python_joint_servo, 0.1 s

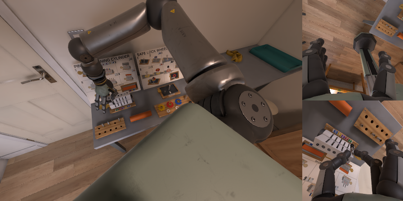R joints 110 22 -114 101 -70 15 59, 521 -95 196, 0 0 -100, -32 95 0, 5, tips 0 -13 144, 23 81 144, 0 10 146, -23 85 142. L joints 160 42 -142 110 -80 44 -131, 454 322 430, 0 0 -100, 0 -100 0, 126, tips 0 76 145, 23 -74 147, 0 -74 147, -23 -74 147. Torso joints 774. Base. Head -41 56. Camera 108 -46 689, 42 -37 -83, -66 -75 0
right.servo_j([1.912, 0.382, -1.988, 1.759, -1.229, 0.255, 1.026])
right.gripper.move(0.005)
right.move_thumb(0.000, -0.013, 0.144)
right.move_index(0.023, 0.081, 0.144)
right.move_middle(0.000, 0.010, 0.146)
right.move_ring(-0.023, 0.085, 0.142)
left.servo_j([2.797, 0.739, -2.479, 1.927, -1.394, 0.767, -2.289])
left.gripper.move(0.126)
left.move_thumb(0.000, 0.076, 0.145)
left.move_index(0.023, -0.074, 0.147)
left.move_middle(0.000, -0.074, 0.147)
left.move_ring(-0.023, -0.074, 0.147)
torso.move(0.774)
base.move(0.000, 0.000, 0.000)
head.move(-0.722, 0.972)

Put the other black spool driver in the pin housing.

right.servo_j([1.933, 0.438, -2.051, 1.687, -1.205, 0.282, 0.883])
right.gripper.move(0.000)
right.move_thumb(0.000, -0.004, 0.140)
right.move_index(0.023, 0.080, 0.145)
right.move_middle(0.000, -0.004, 0.139)
right.move_ring(-0.023, 0.081, 0.144)
left.servo_j([2.799, 0.739, -2.480, 1.926, -1.396, 0.769, -2.291])
torso.move(0.773)
